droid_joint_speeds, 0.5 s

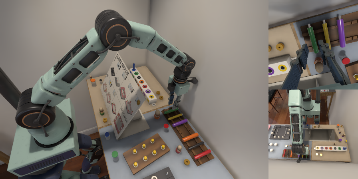R joints -1 48 -1 79 1 53 -1, 620 5 86, 0 0 -100, 1 -100 0, 30. Torso joints 340. Base. Camera 226 -401 714, 26 67 -70, 93 -37 0

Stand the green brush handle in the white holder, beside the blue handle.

[0.00, 0.05, 0.00, 0.01, 0.01, -0.05, 0.01, 0.78, 0.000, 0.000, 0.000, 0.000]
